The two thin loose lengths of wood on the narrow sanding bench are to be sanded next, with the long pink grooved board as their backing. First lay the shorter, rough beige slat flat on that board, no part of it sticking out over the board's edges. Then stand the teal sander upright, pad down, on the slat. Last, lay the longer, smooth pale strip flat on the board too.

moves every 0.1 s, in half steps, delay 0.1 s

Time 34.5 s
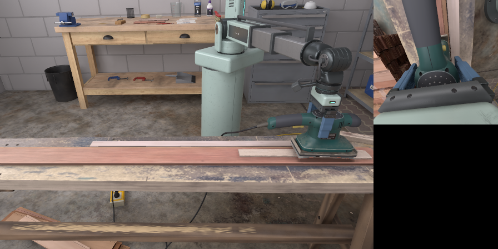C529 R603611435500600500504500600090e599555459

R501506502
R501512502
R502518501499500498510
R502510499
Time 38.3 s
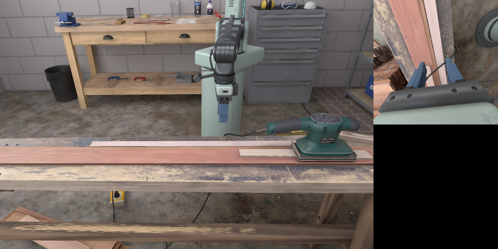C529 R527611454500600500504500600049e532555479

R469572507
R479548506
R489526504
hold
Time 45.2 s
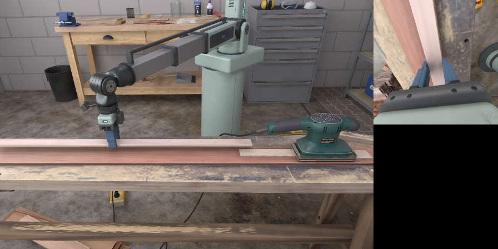C529 R428631449500600500504500600034e445573471

R427504466
R445508479500500500500
R466510492
R483506499
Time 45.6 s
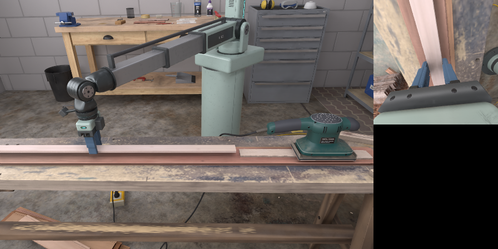C529 R414633442500600500504500600034e430574463

R494502500
hold
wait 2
R500506500
R500514500
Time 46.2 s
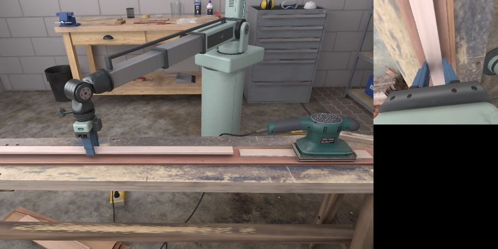C529 R413633442500600500504500600034e428575462

R500518500
R499516498500500500516
R499510498
hold
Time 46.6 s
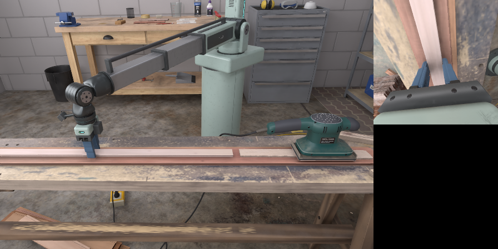C529 R413637442500600500504500600034e428578462

R500500500
hold
hold
hold
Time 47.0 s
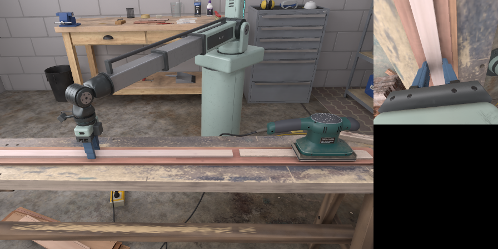C529 R413637442500600500504500600039e428578462

hold
hold
hold
R502476501
R504450505500500500540
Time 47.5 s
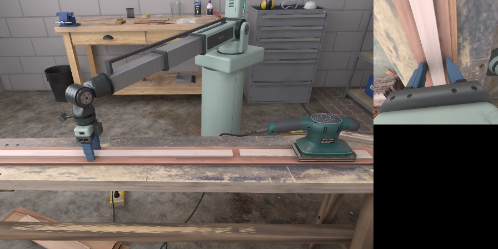C529 R413637442500600500504500600050e428578462

R514426519500500500540
R525416534500500500540
R539416551500500500540
R548422563
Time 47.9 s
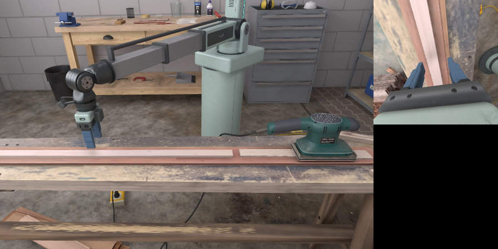C529 R416623446499600500504500600063e431566466

R551426566
R549430565
R539446551
R528462537
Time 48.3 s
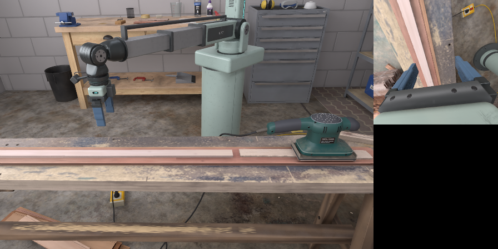C529 R426607459499600500504500600094e441551479

R514480519
hold
hold
hold
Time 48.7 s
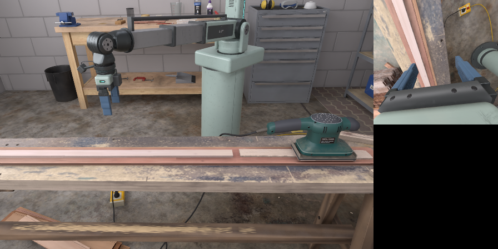C529 R430602464499600500504500600094e445547484

hold
hold
hold
hold
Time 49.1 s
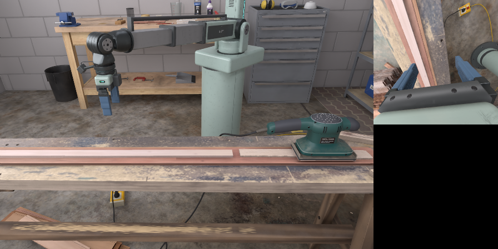C529 R430602464500600500504500600094e445547484

hold
hold
hold
hold
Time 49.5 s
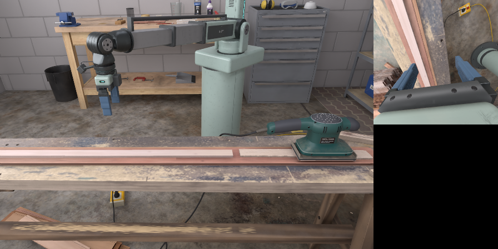C529 R430602464500600500504500600094e445547484

done
